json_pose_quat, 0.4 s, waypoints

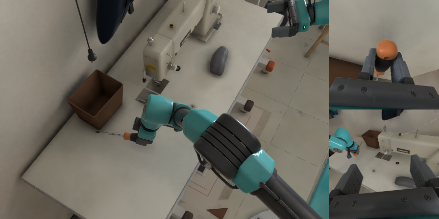R 517 -359 347, 83 52 -19, 54 -84 5, 94. L 729 110 66, 24 17 -96, -42 91 6, 31. Camera 343 551 1203, 29 -43 -85, -84 -54 -1
{"right": {"position": [0.517, -0.359, 0.347], "rotation": [0.161, -0.736, -0.234, -0.615], "gripper": 0.094}, "left": {"position": [0.729, 0.110, 0.066], "rotation": [0.136, -0.209, 0.967, 0.061], "gripper": 0.031}}

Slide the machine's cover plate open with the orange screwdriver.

{"left": {"position": [0.721, 0.106, 0.067], "rotation": [0.146, 0.066, 0.976, 0.147], "gripper": 0.000}}
